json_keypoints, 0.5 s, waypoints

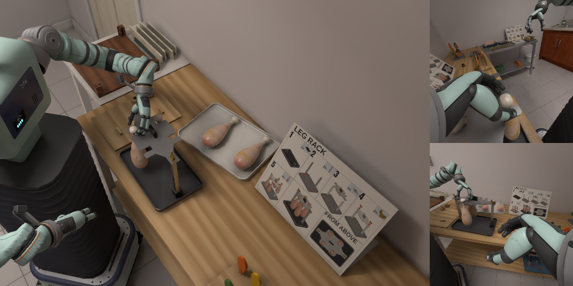R 342 -276 309, -33 50 -80, 84 55 0, 46, tips 12 10 105, 18 68 105, 4 69 105. L 357 114 240, -41 -44 -80, -73 68 1, 45, tips 13 -10 104, 18 -68 105, 4 -68 105. Base. Camera 815 -722 1262, -13 62 -77, 98 20 0
{"right": {"points": [381.2, -336.5, 405.4, 314.0, -294.5, 309.4, 369.1, -258.4, 309.3], "thumb": [12.4, 10.0, 104.7], "index": [18.1, 68.3, 105.5], "middle": [3.6, 68.6, 105.3]}, "left": {"points": [406.0, 165.8, 335.8, 332.7, 135.8, 239.9, 380.4, 91.4, 239.6], "thumb": [12.9, -10.3, 104.2], "index": [18.2, -67.6, 105.0], "middle": [3.5, -68.4, 105.0]}, "base": [0.0, 0.0, 0.000]}

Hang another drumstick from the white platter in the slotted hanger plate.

{"right": {"points": [381.0, -336.4, 405.5, 314.0, -294.3, 309.5, 369.0, -258.2, 309.4], "thumb": [12.6, 9.4, 104.6], "index": [18.1, 68.5, 105.5], "middle": [3.7, 68.6, 105.2]}, "left": {"points": [409.1, 170.5, 356.4, 335.7, 139.9, 260.7, 383.9, 95.1, 260.7], "thumb": [13.0, -9.9, 103.7], "index": [18.2, -68.5, 105.0], "middle": [3.6, -68.4, 105.0]}, "base": [0.0, 0.1, 0.000]}
